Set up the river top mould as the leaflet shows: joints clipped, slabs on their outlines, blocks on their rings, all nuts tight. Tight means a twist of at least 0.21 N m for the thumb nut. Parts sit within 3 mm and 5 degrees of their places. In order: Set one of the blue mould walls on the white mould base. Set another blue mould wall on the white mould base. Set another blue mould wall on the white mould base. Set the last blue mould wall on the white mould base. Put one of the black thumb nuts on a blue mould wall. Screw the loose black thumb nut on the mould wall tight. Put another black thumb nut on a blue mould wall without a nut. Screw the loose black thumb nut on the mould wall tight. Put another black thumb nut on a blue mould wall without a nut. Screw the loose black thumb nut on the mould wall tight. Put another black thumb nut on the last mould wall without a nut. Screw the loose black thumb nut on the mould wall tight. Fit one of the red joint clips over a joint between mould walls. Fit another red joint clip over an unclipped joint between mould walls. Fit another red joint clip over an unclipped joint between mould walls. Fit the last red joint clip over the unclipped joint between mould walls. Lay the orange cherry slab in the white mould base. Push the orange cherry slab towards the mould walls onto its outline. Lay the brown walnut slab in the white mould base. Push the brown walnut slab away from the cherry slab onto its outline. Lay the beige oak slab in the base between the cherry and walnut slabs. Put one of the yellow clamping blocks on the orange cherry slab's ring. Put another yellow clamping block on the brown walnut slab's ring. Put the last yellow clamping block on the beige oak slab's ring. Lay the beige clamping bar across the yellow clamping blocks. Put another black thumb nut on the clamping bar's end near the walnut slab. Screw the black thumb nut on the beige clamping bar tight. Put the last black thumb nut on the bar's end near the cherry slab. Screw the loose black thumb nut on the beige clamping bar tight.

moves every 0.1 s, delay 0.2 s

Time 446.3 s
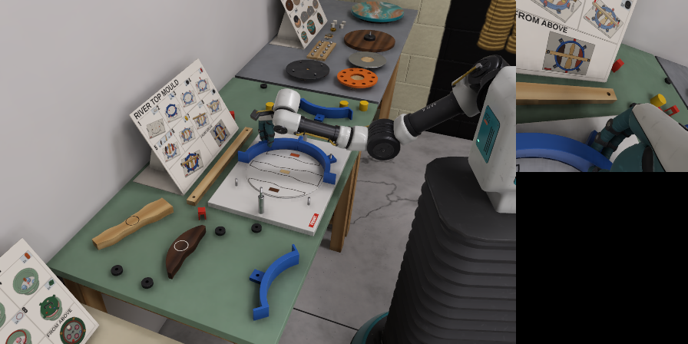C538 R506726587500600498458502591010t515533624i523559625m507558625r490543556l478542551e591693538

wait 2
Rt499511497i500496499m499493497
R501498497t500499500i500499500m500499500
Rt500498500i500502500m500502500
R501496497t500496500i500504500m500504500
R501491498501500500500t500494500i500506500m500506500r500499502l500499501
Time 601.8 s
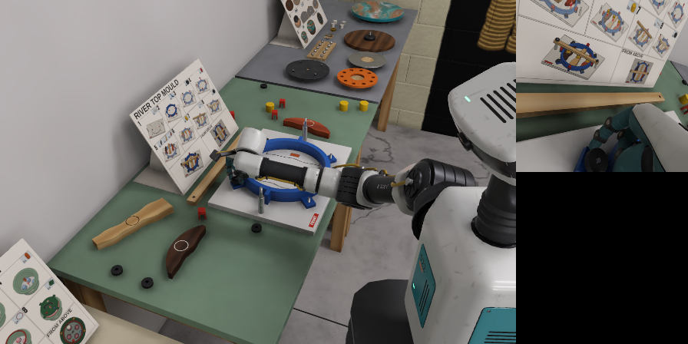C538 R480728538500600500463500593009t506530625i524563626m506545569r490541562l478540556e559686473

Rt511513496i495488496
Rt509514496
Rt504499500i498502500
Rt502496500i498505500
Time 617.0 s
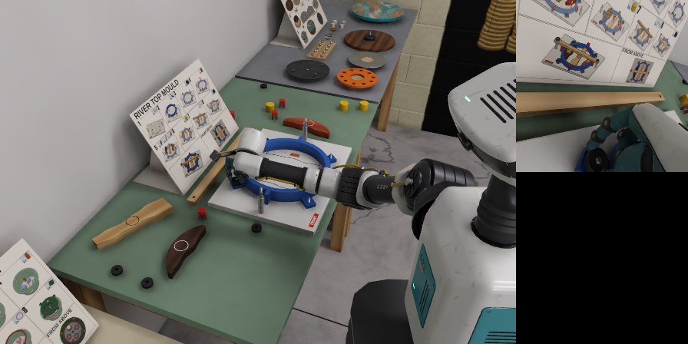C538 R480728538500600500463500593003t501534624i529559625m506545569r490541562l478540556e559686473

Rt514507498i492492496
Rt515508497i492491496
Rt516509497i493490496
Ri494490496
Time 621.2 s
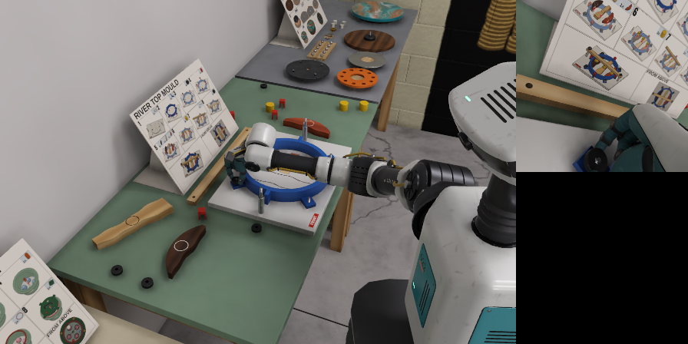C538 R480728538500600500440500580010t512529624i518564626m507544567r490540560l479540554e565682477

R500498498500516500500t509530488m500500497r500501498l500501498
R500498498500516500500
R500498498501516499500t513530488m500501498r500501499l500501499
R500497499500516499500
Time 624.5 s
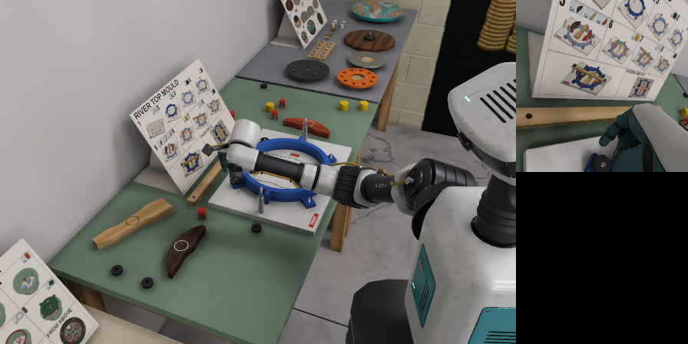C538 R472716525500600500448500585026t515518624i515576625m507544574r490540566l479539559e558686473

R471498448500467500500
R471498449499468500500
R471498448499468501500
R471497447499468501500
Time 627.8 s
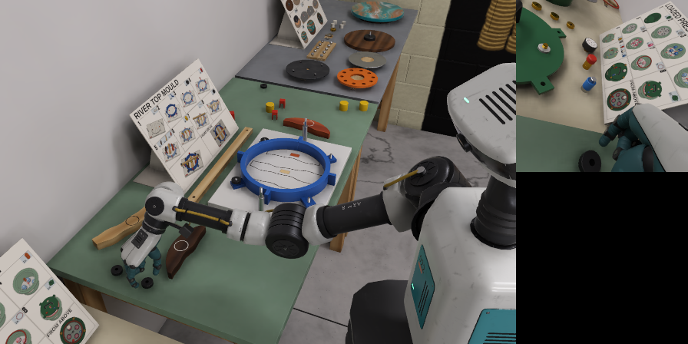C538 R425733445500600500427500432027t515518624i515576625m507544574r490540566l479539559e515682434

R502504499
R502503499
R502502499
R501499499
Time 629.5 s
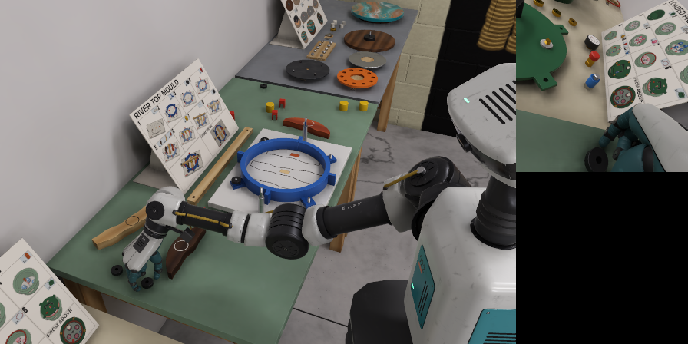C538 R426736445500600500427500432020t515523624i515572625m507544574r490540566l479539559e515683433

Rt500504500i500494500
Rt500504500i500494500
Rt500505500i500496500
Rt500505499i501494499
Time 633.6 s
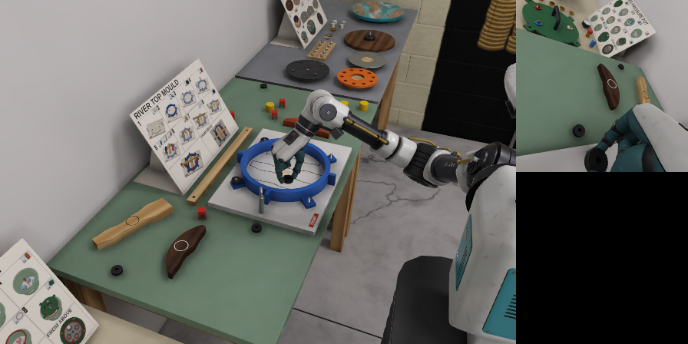C538 R530701512500600500409500458012t515528624i515565626m507545563r490543556l478542551e616681491

hold
hold
hold
hold
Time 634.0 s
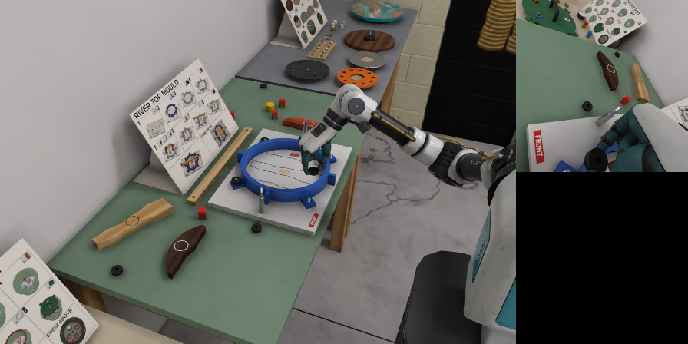C538 R536701514500600500408500460012t515528624i515565626m507545563r490543556l478542551e622682492

hold
hold
hold
hold
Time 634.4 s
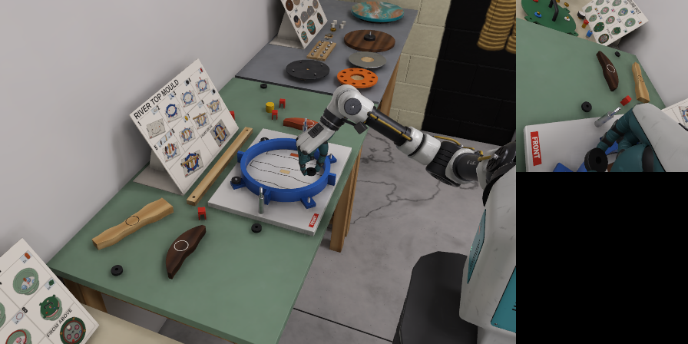C538 R536702515500600500408500460012t515528624i515565626m507545563r490543556l478542551e622681492

hold
hold
R500509499500501500500
R501520500500502500500
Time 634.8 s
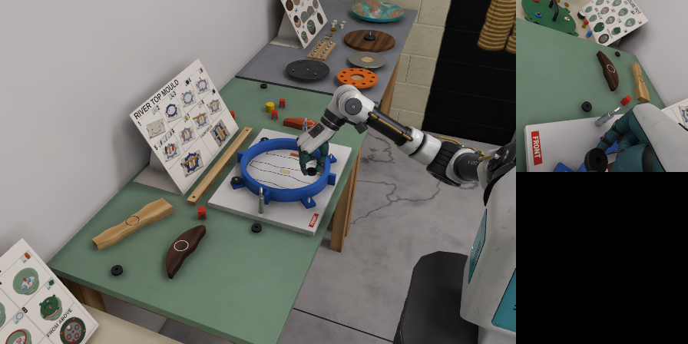C538 R535702515500600500408500460012t515528624i515565626m507545563r490543556l478542551e622681492

R501534500500502500500
R500539500
R500539498
R500530498
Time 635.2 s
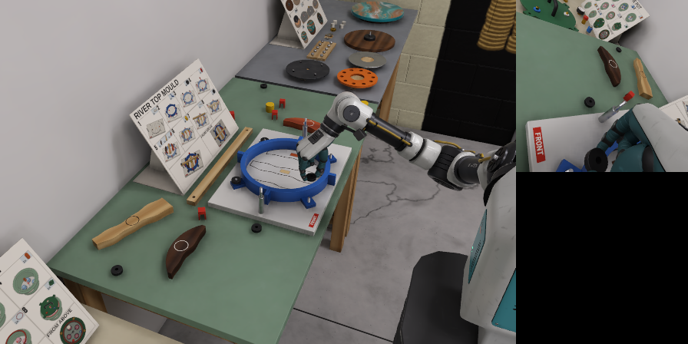C538 R536711515500600500407500462012t515528624i515565626m507545563r490543556l478542551e623686488

R500515499
hold
hold
hold
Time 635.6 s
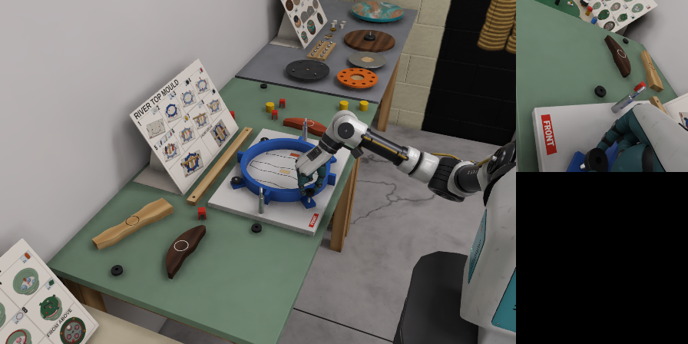C538 R535722515500600500407500462012t515528624i515565626m507545563r490543556l478542551e623690485

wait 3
R500498499
hold
hold
R500500499
R500502499
R500504499
R500504499
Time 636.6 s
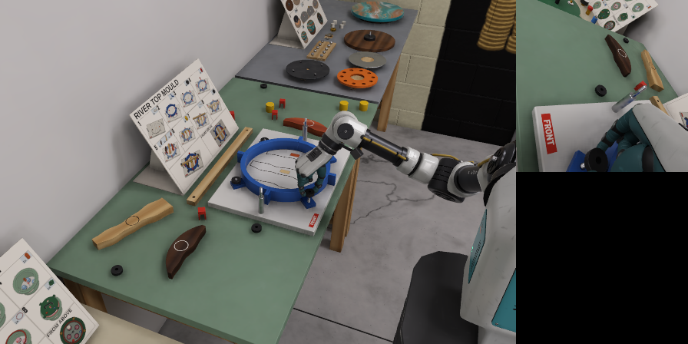C538 R535722515500600500407500462012t515528624i515565626m507545563r490543556l478542551e623690485

R500505498
R500505498
R500505498t502515496
R500504499
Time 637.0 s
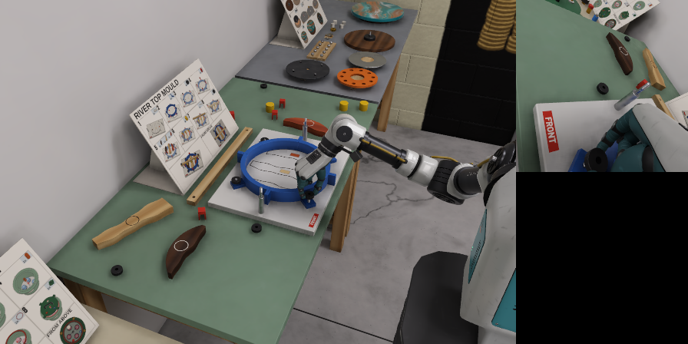C538 R535725515500600500407500462012t515528624i515565626m507545563r490543556l478542551e622691484

R501504499
R501502499
hold
hold
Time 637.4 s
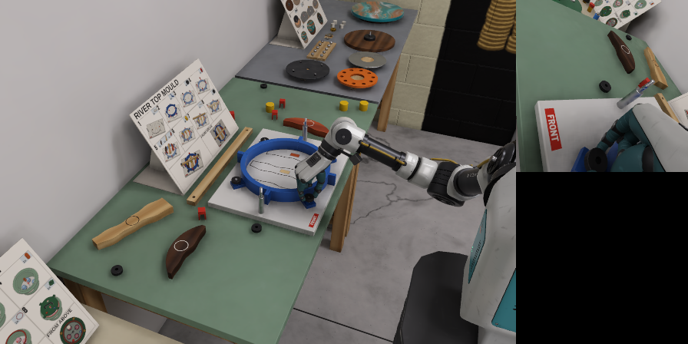C538 R535727515500600500407500462012t516528624i515565626m507545563r490543556l478542551e622692484

hold
hold
R500499499
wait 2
Rt501510498i502490498m500500501r500500501
Rt500499500i500501500m500500502l500500501
Rt499495500i500505500m500500503r500499502l500499502
Rt495496500i504504500r500499502
Rt489500500i511500500m500500502r500499502l501499502
Rt485505500i515495500m500500502r500500502l501500502
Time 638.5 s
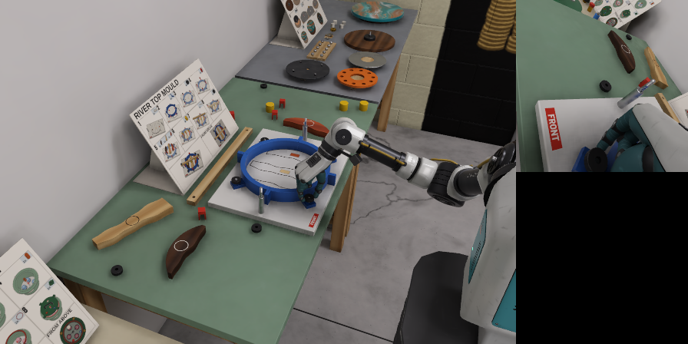C538 R535727515500600500407500462018t514524625i516569626m507545566r490542558l478541552e622692484

Rt487508500i513493500
Rt495509500i505492499m500500502r500500501
Rt503511499i497489498r500500501l500500501
Rt509513499i493487497
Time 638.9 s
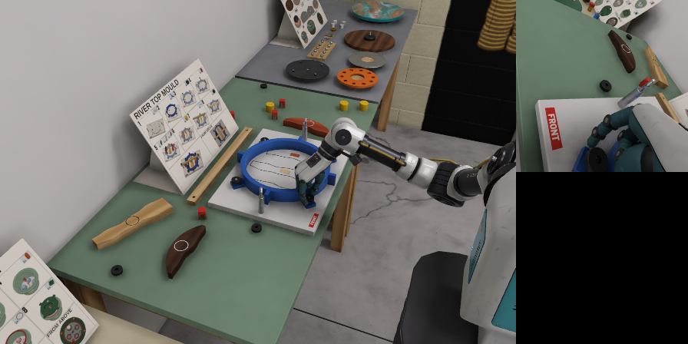C538 R535727515500600500407500462008t499530625i532562626m507545568r490542560l478541554e622692484

Rt511508499
Ri494491497r500500501
Rt511507499m500500501
R501499499t511508498i493491496
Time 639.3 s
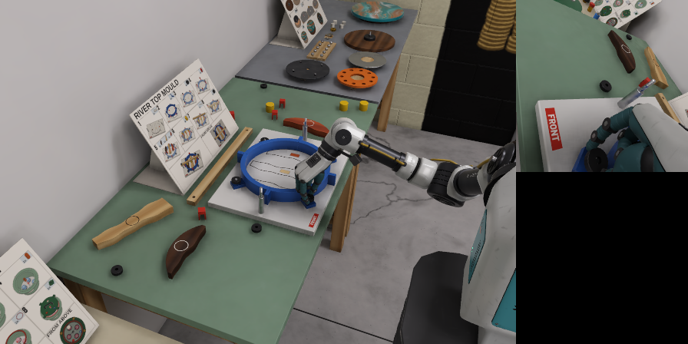C538 R535727515500600500407500462004t502533625i529560626m507545569r490542561l478541555e622692484

Rt512509498i493491496l501500501
Rt513510497i493490496
Rt512511497i493489496
Rt512512496
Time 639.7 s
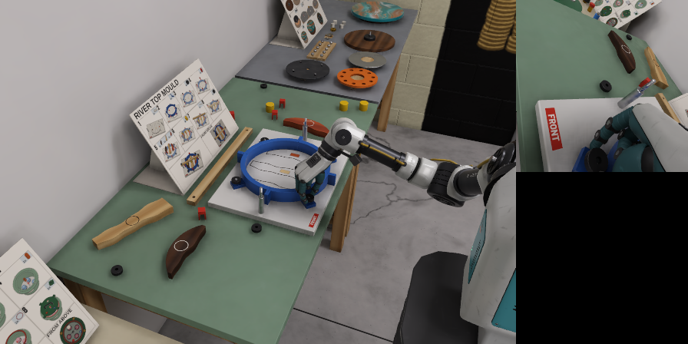C538 R535727515500600500407500462009t507530625i523564626m507545569r490542561l479541556e622692484

Ri496487496
Rt504500500i497500500
Rt502498500i498503500
Rt501496500i500504500
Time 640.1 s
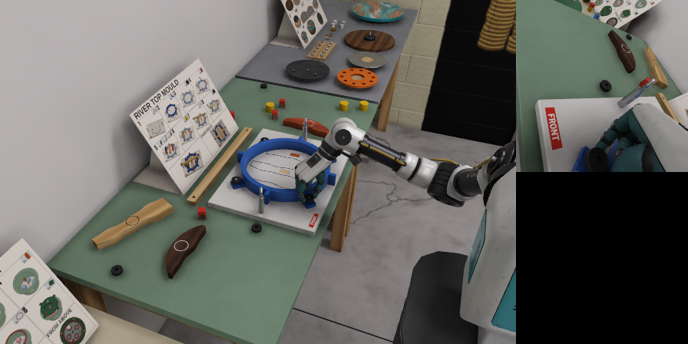C538 R535727515500600500407500462014t515526625i515566626m507545570r490542561l479541556e622692484

Rt498497499i502503499
Rt492499500i509500500
Rt486504500i513496500
Rt485507500i514493500
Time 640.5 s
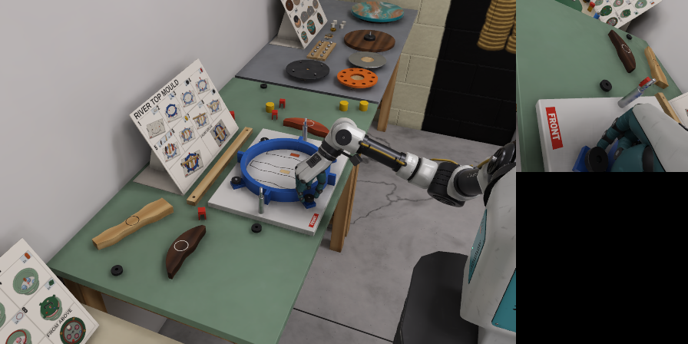C538 R535727515500600500407500462018t510524625i521569626m507545570r490542561l479541556e622692484

Rt491509499i508492499
Rt500510500i501491499
Rt508512499i495488498
Rt510512499i493487497
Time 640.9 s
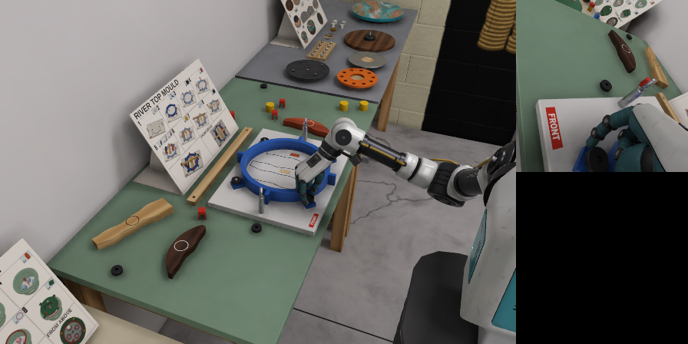C538 R535727515500600500407500462004t500533625i531560626m507545570r490542561l479541556e622692484

Rt511508499i494490497
Ri494491496
Rt511508498i493491496
Rt512508498i493491496
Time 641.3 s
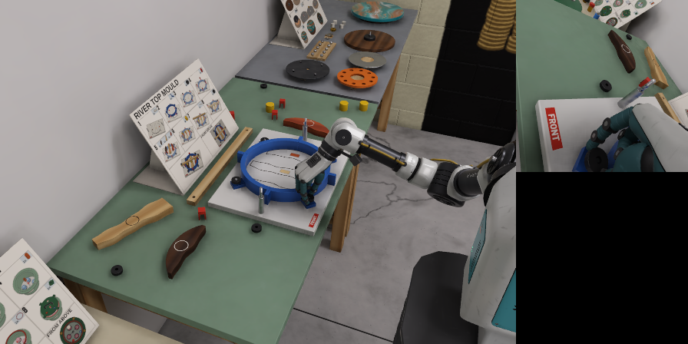C538 R535727515500600500407500462005t502533625i528561626m507545570r490542561l479541556e622692484

Rt513509497i493490496
Rt513510497i493489496
Rt512512497i493488496
Rt511513496
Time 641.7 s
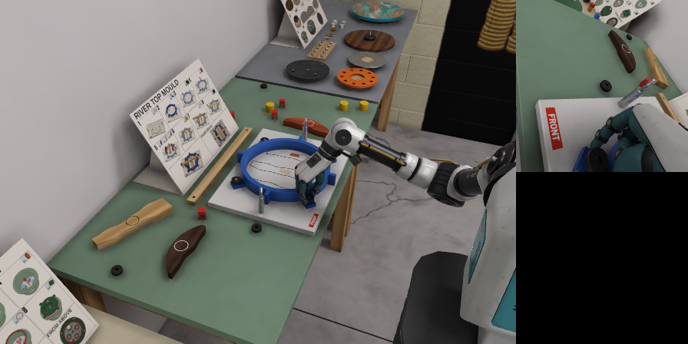C538 R535727515500600500407500462012t509528625i521565626m507545570r490542561l479541556e622692484

hold
Rt503499499i498501499
Rt502496500i499504500
Rt500496500i500504500
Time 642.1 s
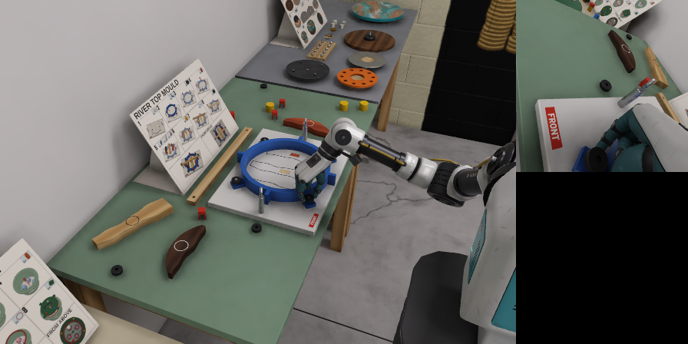C538 R535727515500600500407500462015t515526625i515567626m507545570r490542561l479541556e622692484

Rt495499500i506501500
Rt488502500i512498500
Rt484506500i514494500
Rt488508500i511492500
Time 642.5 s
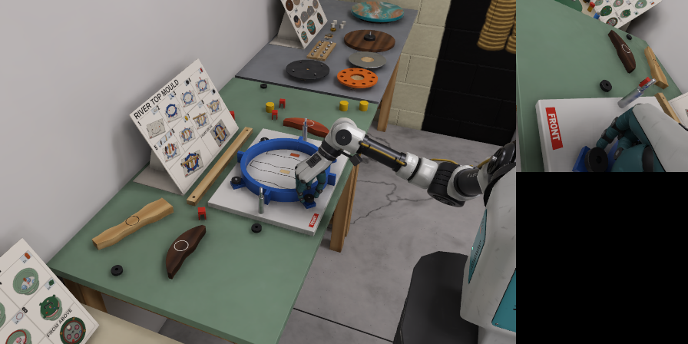C538 R535727515500600500407500462018t510524625i521569626m507545570r490542561l479541556e622692484

Rt496509499i503491499
Rt505512499i496489498
Rt510513498i493487496
Rt511508500i493489497
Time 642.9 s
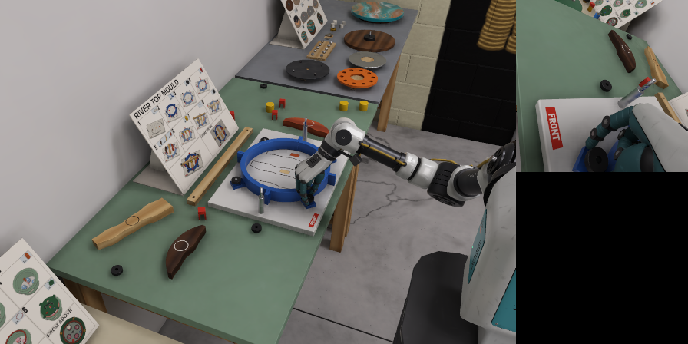C538 R535727515500600500407500462004t500533624i531561626m507545570r490542561l479541556e622692484

hold
Rt511508499i494490496
Rt512509498i494490496
Rt513509497i493489495
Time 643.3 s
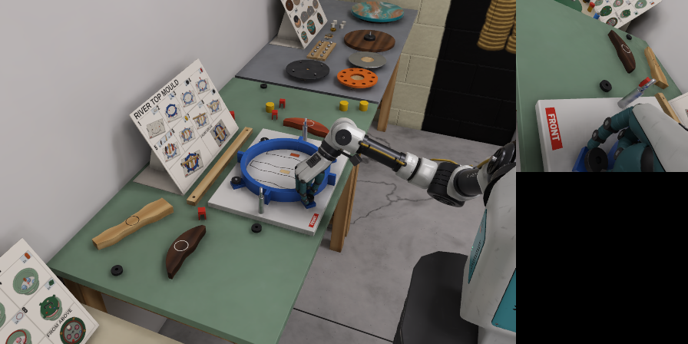C538 R535727515500600500407500462006t502532625i528562626m507545570r490542561l479541556e622692484

Rt513510497i493489496
Rt513511497i494488496
Rt512512497i495487496
Rt510513496
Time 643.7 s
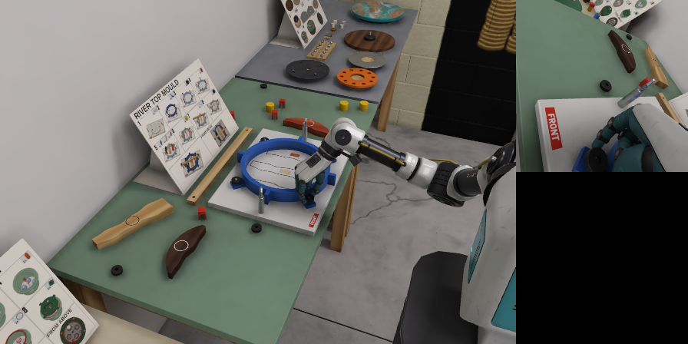C538 R535727515500600500407500462012t509528625i520566626m507545570r490542561l479541556e622692484

Rt504500499i497499499
Rt501497499i499502499
Rt500496500i499503500
Rt497497500i503502500
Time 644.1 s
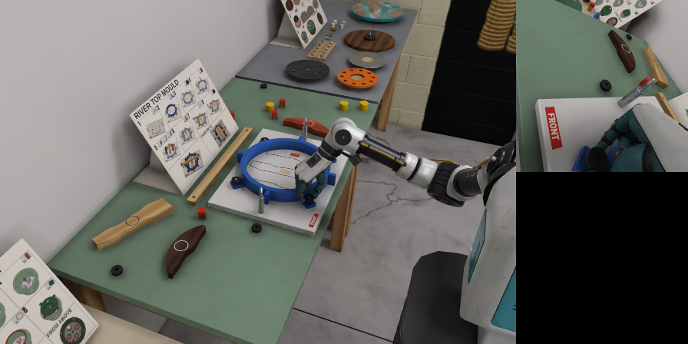C538 R535727515500600500407500462016t515526624i515568626m507545570r490542561l479541556e622692484

Rt490500500i509500500
Rt485504500i514496500
Rt485507500i513493500
Rt493509500i507492500
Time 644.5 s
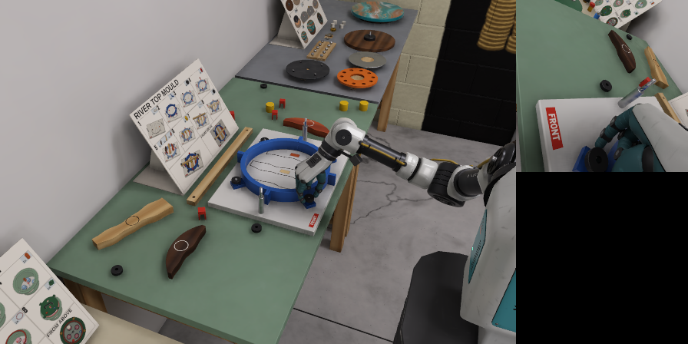C538 R535727515500600500407500462015t503526625i527567626m507545570r490542561l479541556e622692484

Rt502511500i499490499
Rt509513499i494487497
Rt510512498i493487496
Rt511507499i494490497
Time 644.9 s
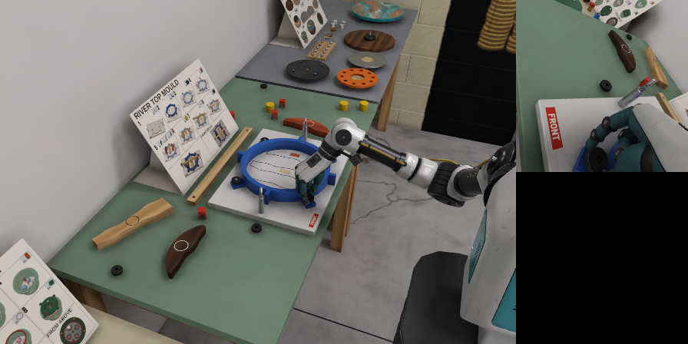C538 R535727515500600500407500462003t501534625i530560626m507545570r490542561l479541556e622692484

hold
Rt511507498i493491496
Rt512508498i493490496
Rt512509497i493490495
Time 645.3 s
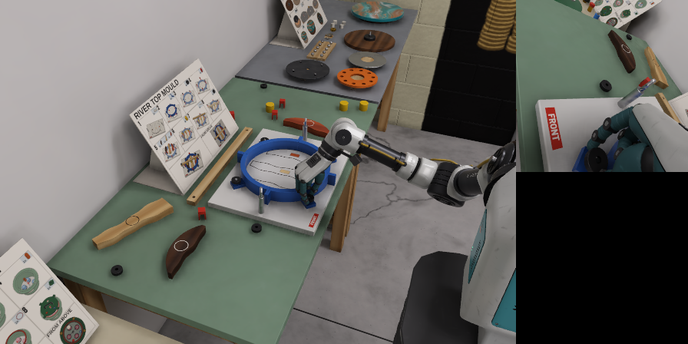C538 R535727515500600500407500462006t504532625i527561626m507545570r490542561l479541556e622692484

Rt512511497i494489496
Rt511512496i494488496
Ri495487496
Rt508513496
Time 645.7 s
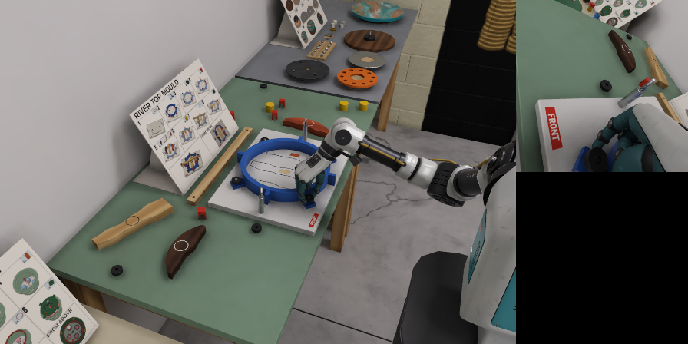C538 R535727515500600500407500462011t512528625i519565626m507545570r490542561l479541556e622692484

Rt502498500i498502500
Rt500495500i500505500
Rt498496500i502504500
Rt493498500i507501500
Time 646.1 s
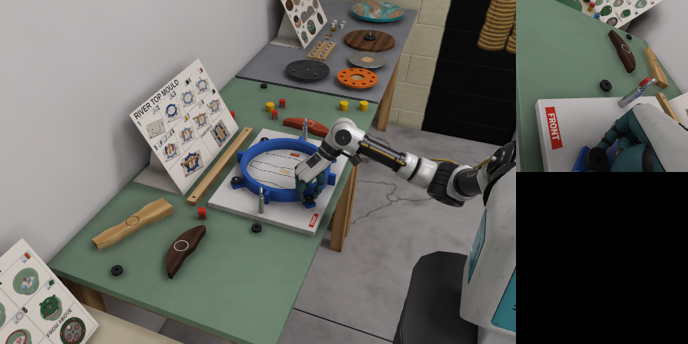C538 R535727515500600500407500462015t516526625i515567626m507545570r490542561l479541556e622692484

Rt487503500i513497500
Rt484507500i514494500
Rt489508500i509492500
Rt498510499i502491499
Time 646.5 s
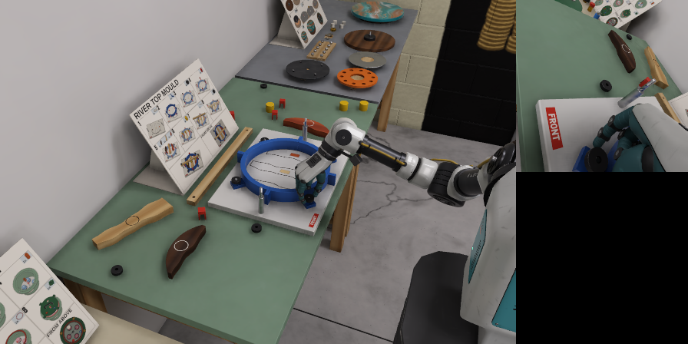C538 R535727515500600500407500462014t503526625i528566626m507545570r490542561l479541556e622692484

Rt507512499i495488498
Rt510513498i493487496
Rt511507500i494490497
hold
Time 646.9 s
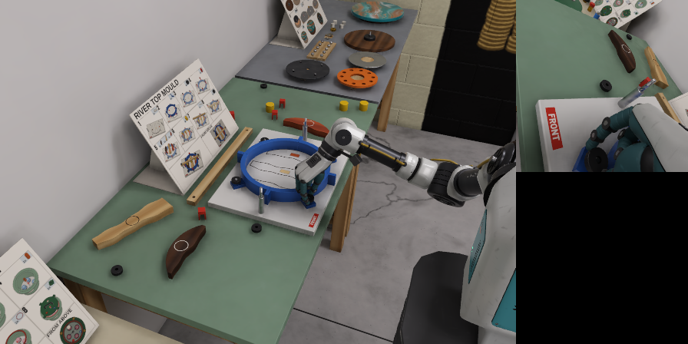C538 R535727515500600500407500462003t501535625i529560626m507545570r490542561l479541556e622692484

Rt511507499i494491496
Rt512508498i493491496
Rt512508497i492490496
Rt513509497i493489496
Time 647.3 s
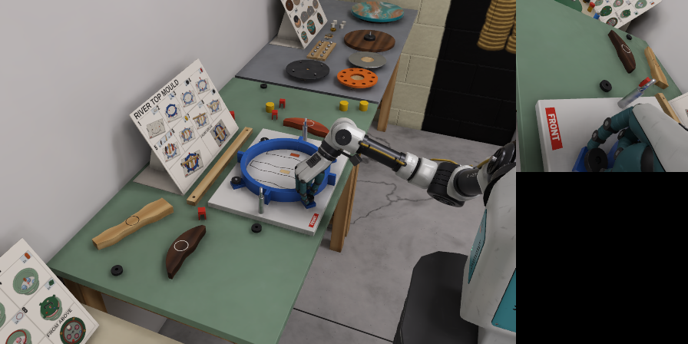C538 R535727515500600500407500462007t505531625i525563626m507545570r490542561l479541556e622692484

Rt512511497i494488496
Rt511513496i495488496
hold
Rt503500499i497501499
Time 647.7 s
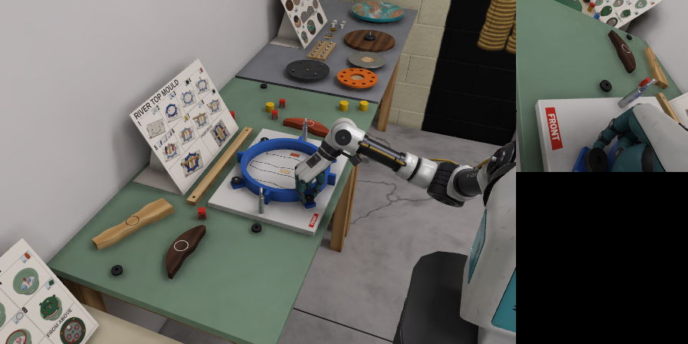C538 R535727515500600500407500462012t512527625i517565626m507545570r490542561l479541556e622692484

Rt501497500i499504500
Rt500496500i500504500
Rt496497500i505502500
Rt490501500i511499500
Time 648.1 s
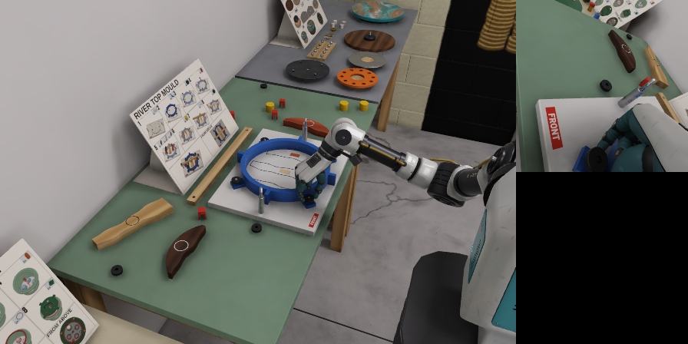C538 R535727515500600500407500462018t515524625i515569626m507545570r490542561l479541556e622692484

Rt485505500i514495500
Rt486508500i512493500
Rt494509499i505492499
Rt504511499i498489498
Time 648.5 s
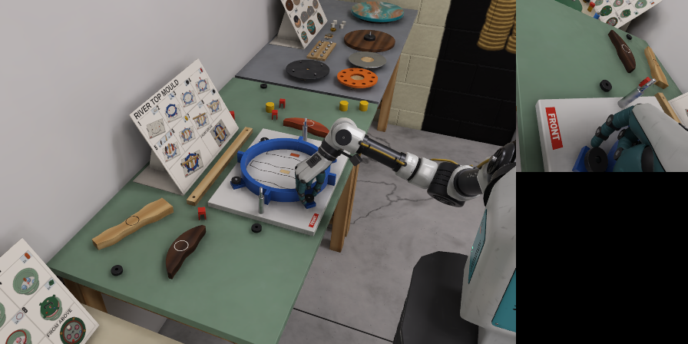C538 R535727515500600500407500462011t499529625i531564626m507545570r490542561l479541556e622692484

Rt509513499i493487497
Rt511508499
Ri494490497
R500499499t511508499
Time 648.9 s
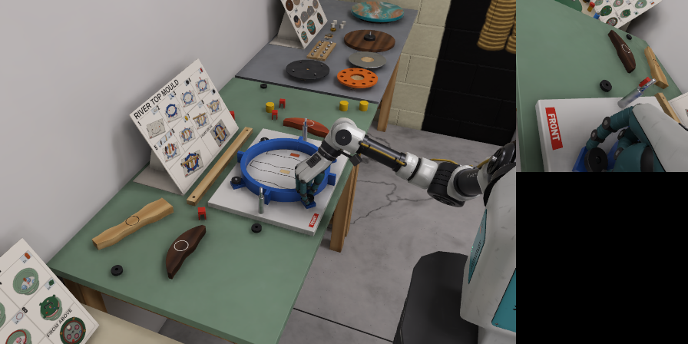C538 R535727515500600500407500462004t501533625i529560626m507545570r490542561l479541556e622692484

Rt512508498i494490496
Rt512509498i493490496
Rt513510497i492490496
Rt513511497i493489496
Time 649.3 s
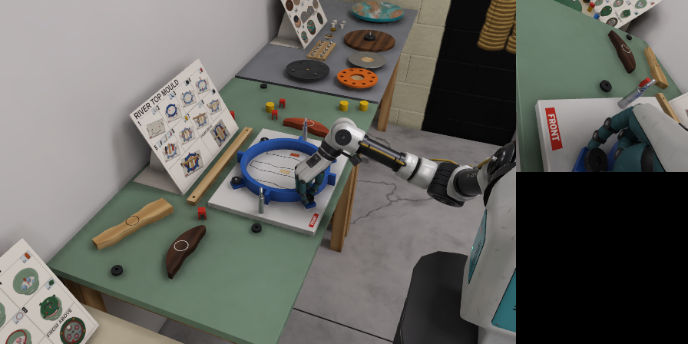C538 R535727515500600500407500462008t504530625i525562626m507545570r490542561l479541556e622692483

Rt512512497i494488496
Rt511514496
Rt505501499i497500499
Rt502498499i499502499
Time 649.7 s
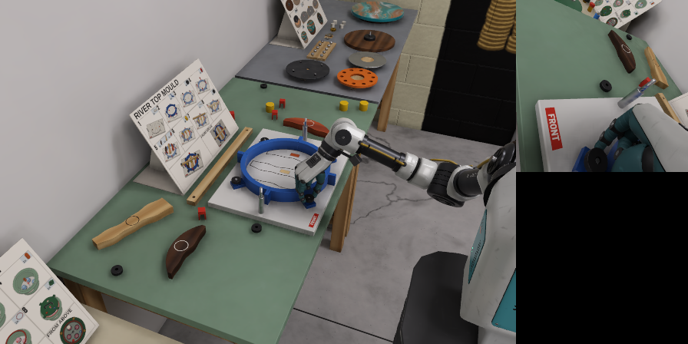C538 R535727515500600500407500462013t513527625i516565626m507545570r490542561l479541556e622692483

Rt501496500i500504500
Rt498498500i502503500
Rt492500500i508500500
Rt486504500i513496500
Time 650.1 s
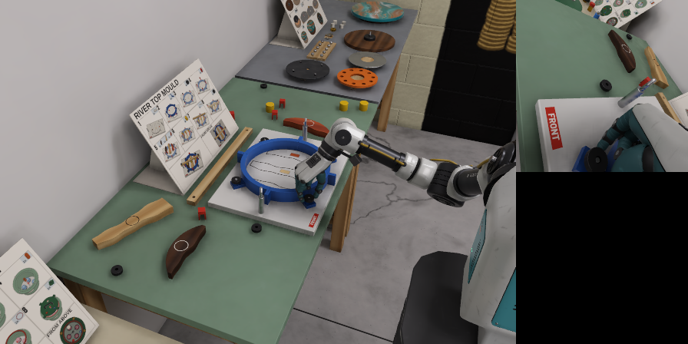C538 R535727515500600500407500462019t514523625i516570626m507545570r490542561l479541556e622692483

Rt485507500i514493500
Rt492508500i509492500
Rt501510500i501491499
Rt508513499i495488497
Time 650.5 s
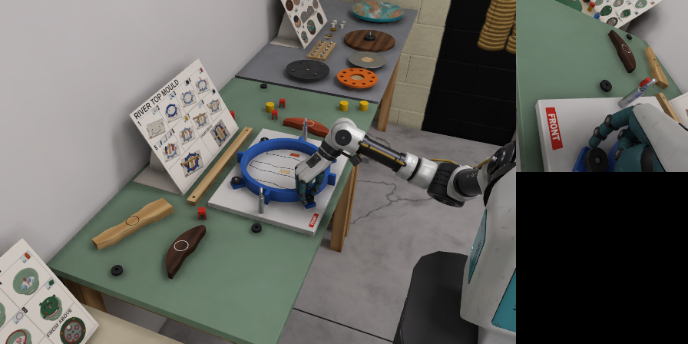C538 R535727515500600500407500462010t499529625i531563626m507545570r490542561l479541556e622692483

Rt510513498i493487496
Rt511508499i493490497
Rt511508499
Rt512508498i493490496
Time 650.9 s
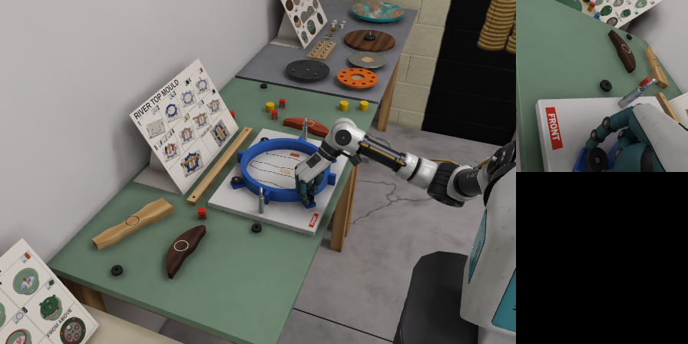C538 R535727515500600500407500462004t501533625i530561626m507545570r490542561l479541556e622692483

Rt512509498i493490496
Rt513510497i493489496
Rt512511497i493489496
Rt511513496i494488496
